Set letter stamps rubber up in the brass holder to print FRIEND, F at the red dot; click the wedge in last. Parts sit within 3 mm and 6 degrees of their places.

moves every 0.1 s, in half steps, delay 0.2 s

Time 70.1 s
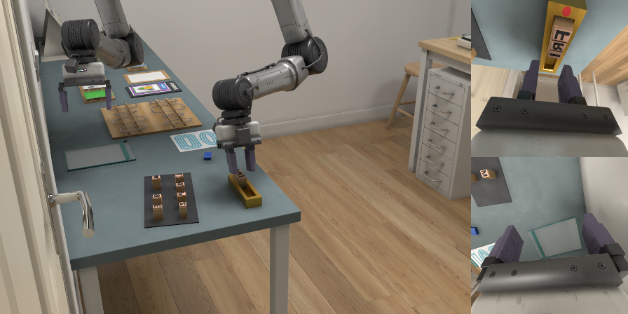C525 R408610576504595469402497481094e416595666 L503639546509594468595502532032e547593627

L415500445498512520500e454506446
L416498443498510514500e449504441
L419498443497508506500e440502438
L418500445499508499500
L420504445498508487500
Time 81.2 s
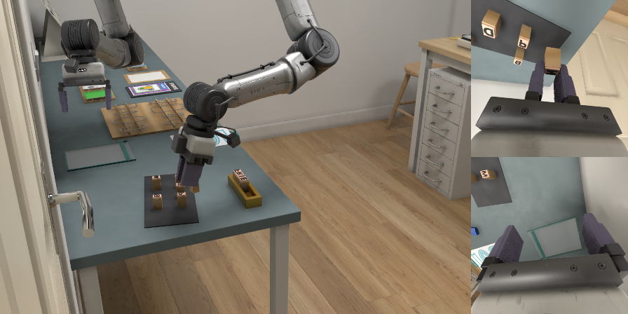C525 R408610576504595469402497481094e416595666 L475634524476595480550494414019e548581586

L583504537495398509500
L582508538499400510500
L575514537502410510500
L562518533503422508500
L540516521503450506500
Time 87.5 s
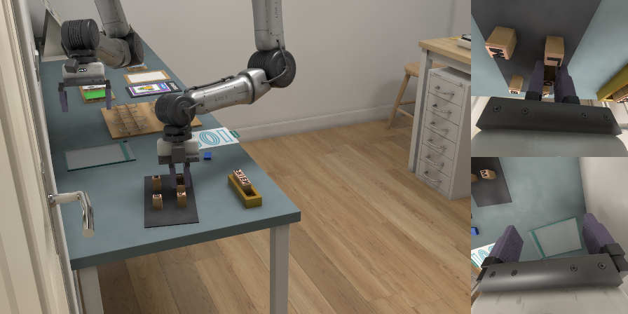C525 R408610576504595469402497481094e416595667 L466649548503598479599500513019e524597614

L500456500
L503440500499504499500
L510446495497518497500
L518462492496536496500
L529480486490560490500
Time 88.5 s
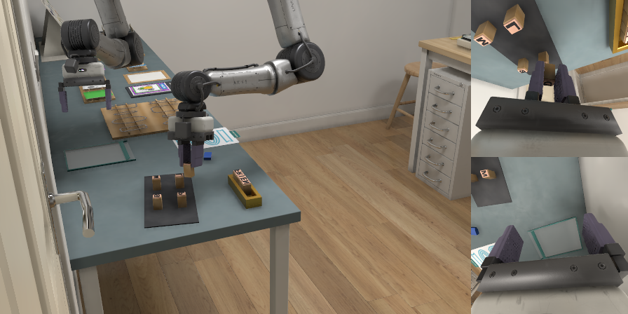C525 R408610576504595469402497481094e416595667 L475634545496594467588488455019e545590605

L545500484499588472500
L546500486503588473500
L548500487505590474500
L546502489506590476500
L545502490515592478500
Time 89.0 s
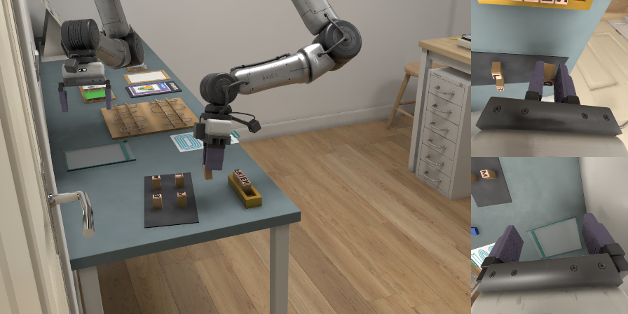C525 R408610576504595469402497481094e416595666 L487634540489594468519471406019e564576592

L545502490523594481500
L548504490531596485500
L548506493535594489500
L542510496532584498500
L532514498526568505500
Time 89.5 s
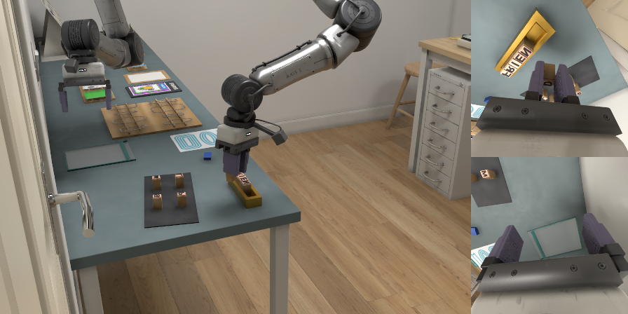C525 R408610576504595469402497481094e416595667 L500635537490599495434489425019e571560578

L520512499516542504500
L508506500507518501500
L500504500
L500502500500502500500
hold
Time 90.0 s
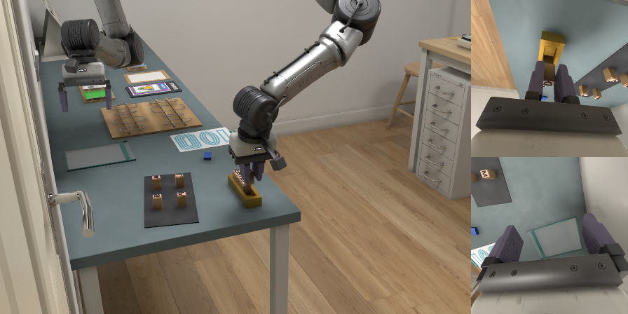C525 R408610576504595469402497481094e416595667 L508638537493598520406500467019e569556573

hold
L499504501
L499510501497500500500
L499520501
L499528501
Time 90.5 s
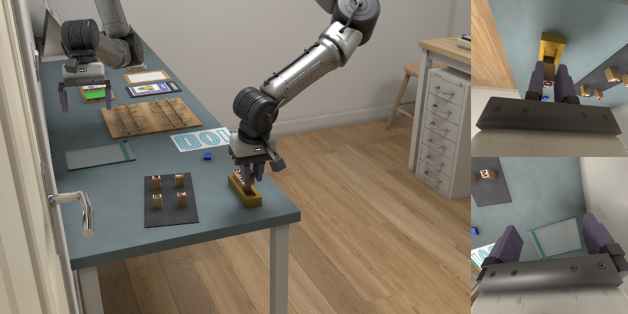C525 R408610576504595469402497481094e416595666 L508638537494598520405500468019e569556573

L499532501
L499530501
L500522503
L499512501
L500506500
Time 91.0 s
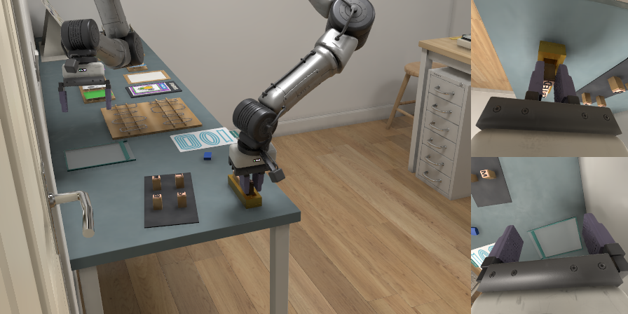C525 R408610576504595469402497481094e416595666 L508646537494598519405500468019e566560573

L500504500500500500513
hold
hold
hold
hold
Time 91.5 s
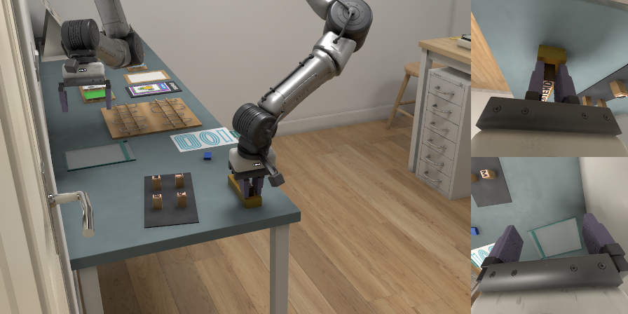C525 R408610576504595469402497481094e416595666 L508648537493598519405500468019e565561573

hold
hold
hold
L500492500
L500480500
L501464501
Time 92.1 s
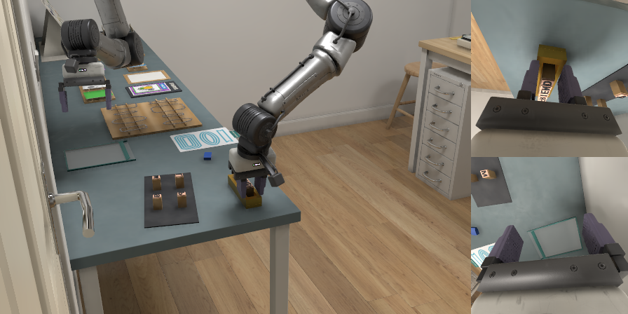C525 R408610576504595469402497481094e416595666 L508648537493598519405500468032e565561573

L499456504497500500500
L489466523490504502500
L479484543483506503500
L468498569475510504500
L463502583469512504500
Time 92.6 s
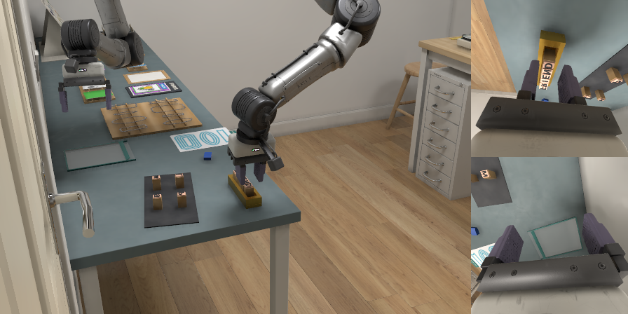C525 R408610576504595469402497481094e416595666 L507640538493598517405499468032e570557574

L460500589465514503500
L459500588460514501500
L459500588456514500500
L460498586450512497500
L459496585445512495500
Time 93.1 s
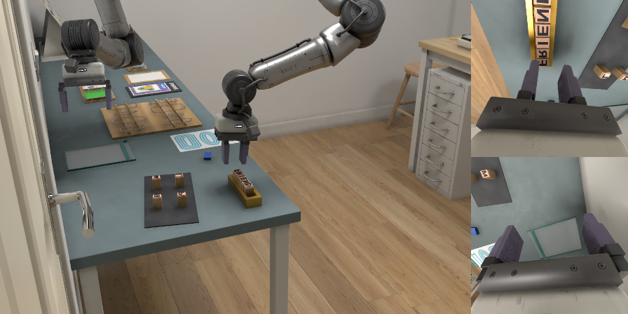C525 R408610576504595469402497481094e416595666 L498638559491599490402489481032e575562585

L460498583442510492500
L460500583437508488500
L462506582434508485500
L463520575439506486500
L468528566447504489500
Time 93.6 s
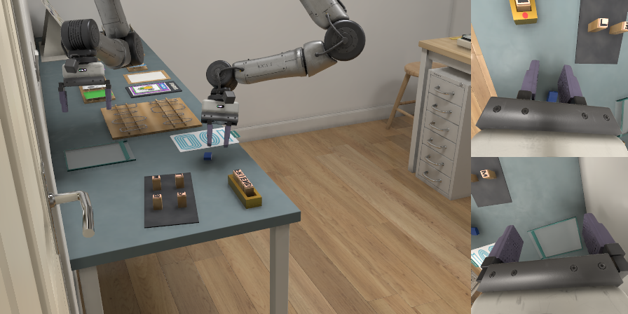C525 R408610576504595469402497481094e416595666 L487638585493579439400490499032e567578603

L480524542466504493500
L491516519484502496500
hold
hold
hold
